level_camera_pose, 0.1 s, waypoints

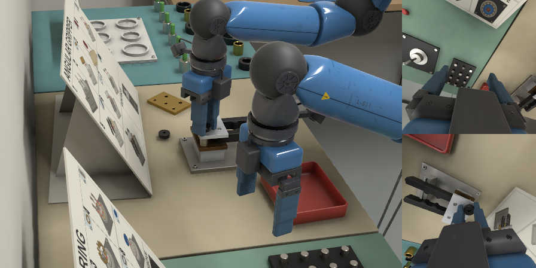R 32 677 1133, -1 100 0, -64 0 -77, 24. L 115 607 789, 0 100 0, -45 0 89, 94. Base. Camera 770, 2 52 85, 100 -4 0
R508669533499600500436500423024 L529652447500600500455500589094 B500500500

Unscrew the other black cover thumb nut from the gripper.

R508669533500600500458500409000
